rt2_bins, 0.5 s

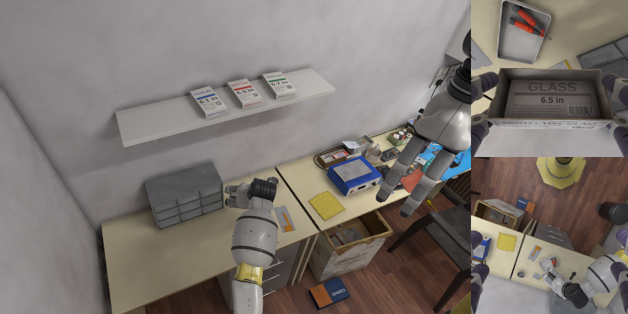R 443 -149 790, 0 0 -100, 0 100 0, 202, tips 29 -117 235, 29 116 235, -29 116 235, -29 -116 235. L 967 -116 211, 45 -28 -85, 71 69 15, 158, tips 29 93 235, 29 -91 235, -29 -91 235, -29 93 234. Camera 420 519 1345, 50 -50 -71, -71 -71 1

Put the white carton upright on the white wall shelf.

0 128 128 128 128 128 128 0 128 128 128 128 128 128 128 128 128 128 128 128 115 166 183 186 128 58 74 128 128 128 128 128 128 128 128 128 128 128 128
